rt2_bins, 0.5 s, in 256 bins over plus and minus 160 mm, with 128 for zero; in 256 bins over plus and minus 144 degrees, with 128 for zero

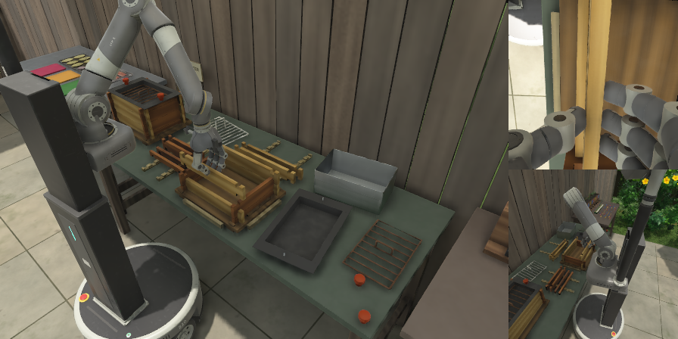R 267 -343 195, 4 0 -100, 99 -11 4, 9, tips 0 -17 175, 30 16 178, 0 16 178, -30 15 178. Base. Camera -533 -1165 1016, 64 49 -59, 58 -81 -4

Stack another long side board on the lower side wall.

0 117 129 120 128 128 128 255 128 128 128 128 128 128 128 128 128 128 127 127 128 128 128
